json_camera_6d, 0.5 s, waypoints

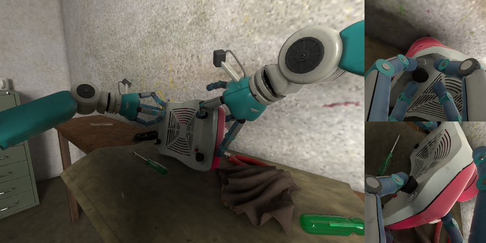R 72 -11 405, -47 33 82, 88 11 46, 57, tips 0 -36 123, 75 0 122, 0 34 123, -84 0 118. L -72 -33 575, 86 13 49, 24 -96 -17, 33, tips 0 23 123, 23 0 123, 0 -23 123, -23 0 123. Head 44 12. Camera 235, 0 -98 -21
{"right": {"position": [0.072, -0.011, 0.405], "rotation": [-0.065, -0.936, 0.347, 0.879, 0.111, 0.463], "gripper": 0.057, "thumb": [0.000, -0.036, 0.123], "index": [0.075, 0.000, 0.122], "middle": [0.000, 0.034, 0.123], "ring": [-0.084, 0.000, 0.118]}, "left": {"position": [-0.072, -0.033, 0.575], "rotation": [-0.442, -0.265, 0.857, 0.240, -0.955, -0.172], "gripper": 0.033, "thumb": [0.000, 0.023, 0.123], "index": [0.023, 0.000, 0.123], "middle": [0.000, -0.023, 0.123], "ring": [-0.023, 0.000, 0.123]}, "head": [0.768, 0.211]}

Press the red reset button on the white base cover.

{"right": {"position": [0.072, -0.011, 0.405], "rotation": [-0.061, -0.935, 0.350, 0.878, 0.116, 0.464], "gripper": 0.042, "thumb": [0.000, -0.027, 0.121], "index": [0.075, 0.000, 0.122], "middle": [0.000, 0.022, 0.119], "ring": [-0.083, 0.000, 0.119]}, "left": {"position": [-0.090, -0.029, 0.547], "rotation": [-0.439, -0.267, 0.858, 0.242, -0.955, -0.173], "gripper": 0.034, "thumb": [0.000, 0.023, 0.123], "index": [0.023, 0.000, 0.123], "middle": [0.000, -0.023, 0.123], "ring": [-0.022, 0.000, 0.123]}, "head": [0.767, 0.212]}
